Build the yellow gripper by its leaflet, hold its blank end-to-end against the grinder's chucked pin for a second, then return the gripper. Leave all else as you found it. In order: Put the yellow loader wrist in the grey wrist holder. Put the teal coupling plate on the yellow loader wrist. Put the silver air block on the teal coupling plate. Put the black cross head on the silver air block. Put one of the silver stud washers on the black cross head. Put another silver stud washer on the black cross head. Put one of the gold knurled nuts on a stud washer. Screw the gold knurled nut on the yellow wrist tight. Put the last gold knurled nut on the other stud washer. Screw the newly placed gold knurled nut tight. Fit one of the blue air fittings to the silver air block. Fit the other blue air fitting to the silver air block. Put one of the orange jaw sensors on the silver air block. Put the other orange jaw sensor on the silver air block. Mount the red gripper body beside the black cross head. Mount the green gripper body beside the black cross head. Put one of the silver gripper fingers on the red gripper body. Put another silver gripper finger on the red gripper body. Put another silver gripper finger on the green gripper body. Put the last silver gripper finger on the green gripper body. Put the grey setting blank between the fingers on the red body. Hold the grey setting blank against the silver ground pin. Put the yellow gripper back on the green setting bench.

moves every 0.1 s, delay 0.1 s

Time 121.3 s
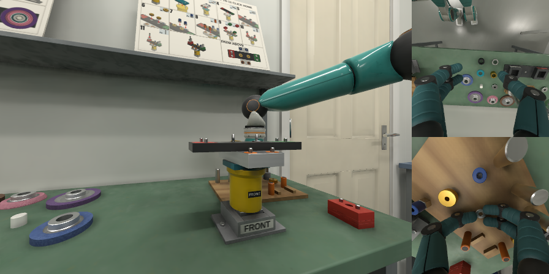C500 R535538348500600501541500591008t500486629i512512631m488512630e597463310 L433482263500600500404500473064t500541645i512460647m488460647e375436215 E482500

R500493500
R500491500
R500489500
R500488500500498500500
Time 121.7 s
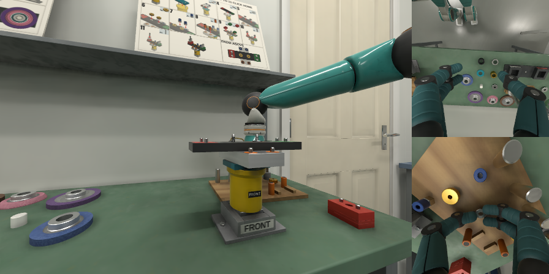C500 R535535348500600500541500591008t500486630i512512631m488511630e597462310 L433482263500600500404500473064t500541645i512460647m488460647e376436215 E482500

R499483497500490500500
R499476494499482499500
R498465491500473499500
R496458489500466500500
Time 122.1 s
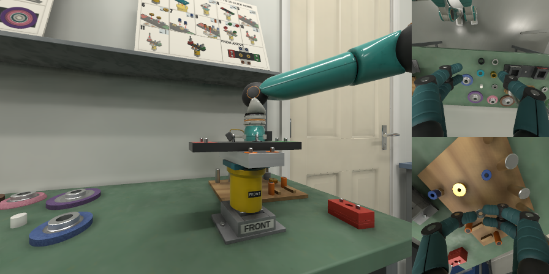C500 R535528347500600500528500596008t500486630i512511631m488511630e598459309 L433482263500600500404500473064t500541645i512460647m488460647e376436215 E482500

R493455486500463500500
R491455484499462500500e497484497
R486458481499462500500e492482499
R481463478500463500500
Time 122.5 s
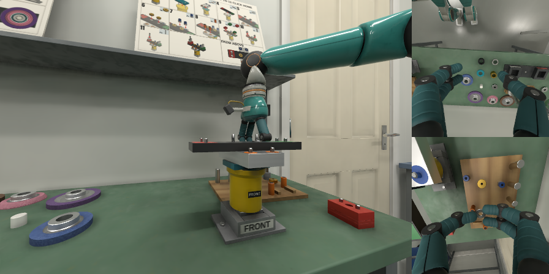C500 R532509341500600500475500597008t500486630i512511631m488511630e598453307 L433482263500600500404500473064t500541645i512460647m488460647e375436215 E482500

R478471474500464499500
R476479471500465499500
R475490466500465500500
R475498462499464500500
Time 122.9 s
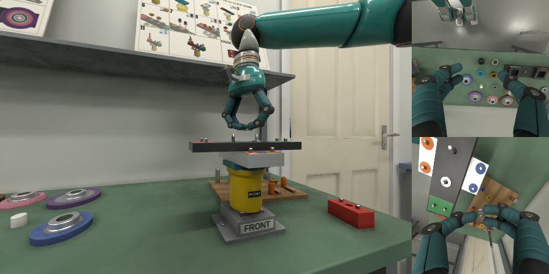C500 R523496330500600500429500570008t500486630i512511631m488511630e593448308 L433482263500600500404500473064t500541645i512460647m488460647e376436215 E482500

R478504464499467500500
R481507469499472500500e487500506
R487506478500480500500e490499504
R492504487500487500500e494498502
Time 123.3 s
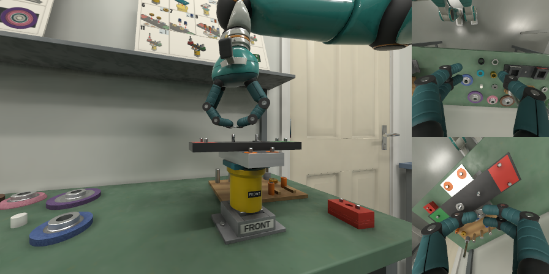C500 R514497315500600500404500528008t500486630i512511631m488511630e587448311 L433482263500600500404500473064t500541645i512460647m488460647e376436216 E482500

R496502494e497499501
Re500502501
R500500500499500501500
hold
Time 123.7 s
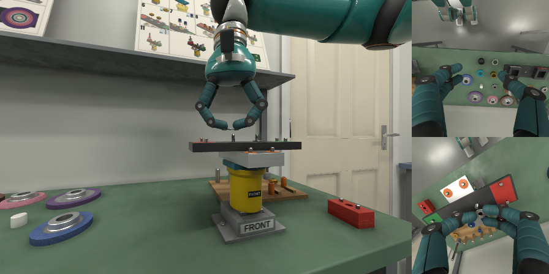C500 R511497312500600500401500517008t500486630i512511631m488511630e585448311 L433482263500600500404500473064t500541645i512460647m488460647e376436216 E482500

R500500500500500500500
hold
hold
hold
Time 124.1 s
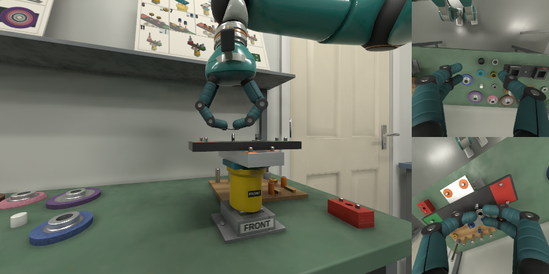C500 R511497312500600500401500516008t500486630i512511631m488511630e585448312 L433482263500600500404500473064t500541645i512460647m488460647e376436216 E482500

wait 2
R501501499
R502501498
R502501497
R502502496
R502503497
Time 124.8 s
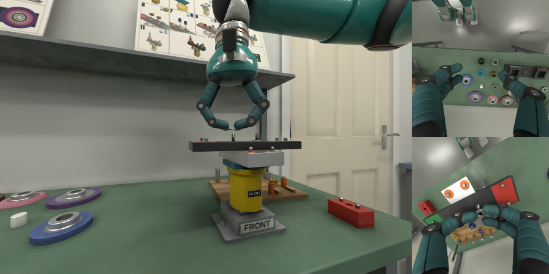C500 R512498311500600500401500516008t500486630i512511631m488511630e586448311 L433482263500600500404500473064t500541645i512460647m488460647e375436216 E482500

R502504498
R501505499
R500505499t500504497i500498499m500498499
R500505499
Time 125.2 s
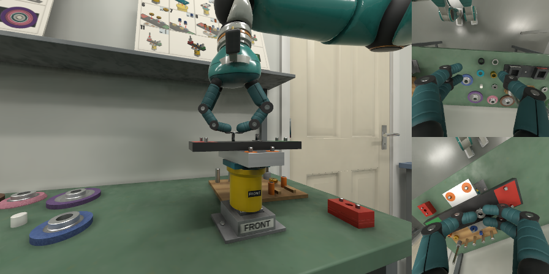C500 R513500310500600500401500516008t500486630i512511631m488511630e587449311 L433482263500600500404500473064t500541645i512460647m488460647e375436216 E482500

R500505500
R500505500
R500505500
R500505500
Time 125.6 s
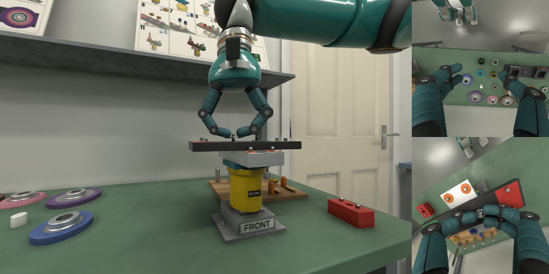C500 R513501310500600500401500516008t500486629i512512631m488512631e587449311 L433482263500600500404500473064t500541645i512460647m488460647e375436216 E482500

R500505500
R500503500501500500500
R500500500500500500500
hold
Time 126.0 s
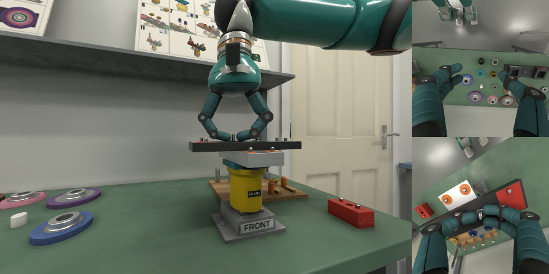C500 R513503310500600500401500516008t500486629i512512630m488512630e587450312 L433482263500600500404500473064t500541645i512460647m488460647e376436216 E482500

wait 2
R500500500
hold
Rt500502499m500498500
Rt500501500i500499500m500499500
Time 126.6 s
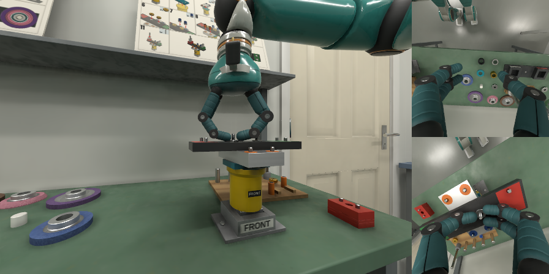C500 R513503310500600500401500516008t500486629i512512631m488512631e587450312 L433482263500600500404500473064t500541645i512460647m488460647e376436216 E482500

Rt500499500i500501500m500501500
Rt500497500i500503500m500503500
Rt500496500i500504500m500504500
Ri500504500m500504500
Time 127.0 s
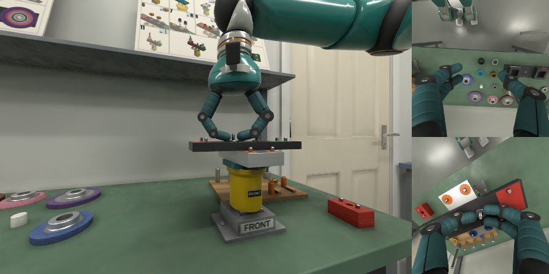C500 R513503310500600500401500516011t500485629i512513631m488513631e587450312 L433482263500600500404500473064t500541645i512460647m488460647e376436216 E482500

hold
hold
R500499500
R500497500
R500494500
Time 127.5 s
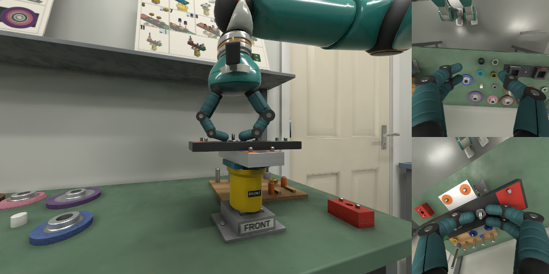C500 R513503310500600500401500516017t500482629i512516631m488516630e587450312 L433482263500600500404500473064t500541645i512460647m488460647e376436216 E482500

R500489500m500501500
R500486500
R500489500
R500493500
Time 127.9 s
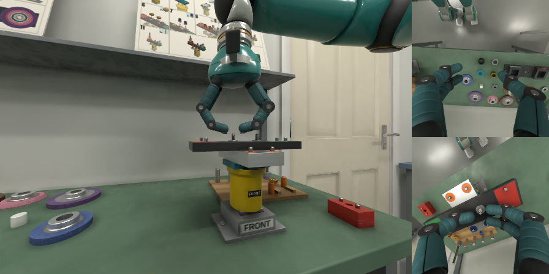C500 R513498310500600500401500516017t500482629i512516631m488517631e587448311 L433482263500600500404500473064t500541645i512460647m488460647e376436216 E482500

hold
hold
R500500500
Rt500497503i500503503m500503503
Rt500484513i500516512m500516512
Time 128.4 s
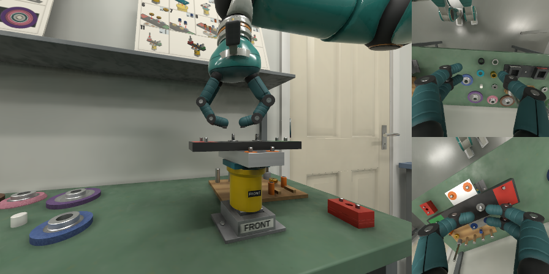C500 R513497310500600500401500516018t500482629i512516631m488517631e587448311 L433482263500600500404500473064t500541645i512460647m488460647e376436216 E482500

Rt500465518i500537517m500537517
Rt500455514i500547513m500547513
Rt500463505i500541504m500540504
Rt500477499
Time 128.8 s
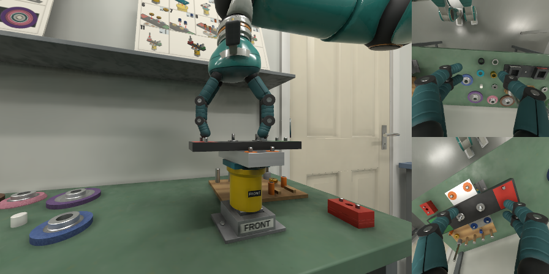C500 R513497310500600500401500516098t500443648i512557649m488558649e587448311 L433482263500600500404500473064t500541645i512460647m488460647e376436216 E482500

Rt500488497i500511498m500510498
Ri500504499
Rt500498499i500500499m500500499
R501496500501498500500t500508500i500491500m500491500
